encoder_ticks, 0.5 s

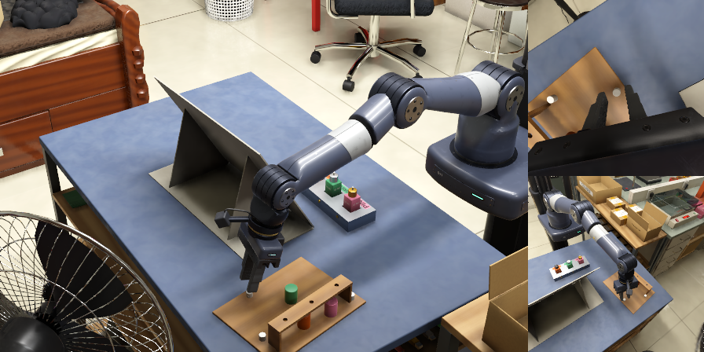R joints -2 79 17 -5 70 19, 797 14 47, 24 -7 -97, -27 -96 0, 30. Torso joints 432. Base. Camera 1508 997 1150, -50 -65 -57, -79 61 -1
2020,2943,2243,1994,2848,2269,30,432,0,0,2048

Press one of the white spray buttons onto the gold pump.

2022,2990,2196,1995,2846,2268,30,432,0,0,2048
